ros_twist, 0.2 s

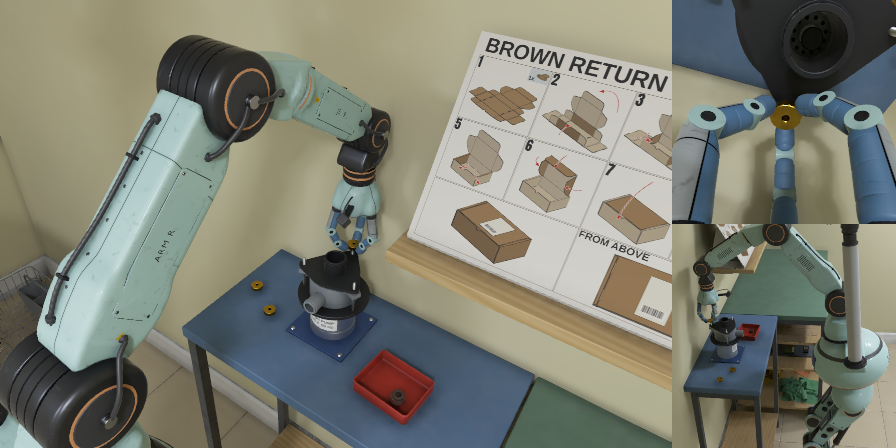R 540 -9 185, 0 0 -100, 21 98 -1, 20, tips 0 -16 147, 16 10 146, -16 10 147. Base. Camera -158 -442 834, 66 46 -59, 59 -81 4

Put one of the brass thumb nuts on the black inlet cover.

twist: {linear: {x: 0.005, y: 0.006, z: -0.001}, angular: {x: 0.00, y: 0.00, z: 0.00}}
gripper: {position: 0.005}
thumb: {thumb_x: 0.000, thumb_y: -0.008, thumb_z: 0.004}
index: {index_x: 0.004, index_y: 0.002, index_z: 0.002}
middle: {middle_x: -0.009, middle_y: 0.003, middle_z: 0.004}
cmd_vel: {linear: {x: 0.000, y: 0.000}, angular: {z: 0.00}}
